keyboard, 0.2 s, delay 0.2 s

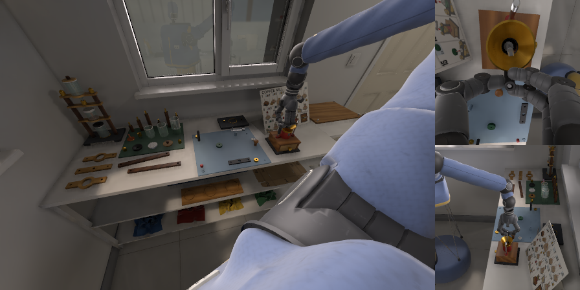R 364 467 701, -1 100 -4, 17 -4 -98, 2, tips 0 -15 158, 15 9 159, -15 10 160. Base. Camera 628, 0 66 75, 100 0 0

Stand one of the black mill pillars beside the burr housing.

> z20 thumb 0 -8 1 index 0 9 0 middle 0 8 0
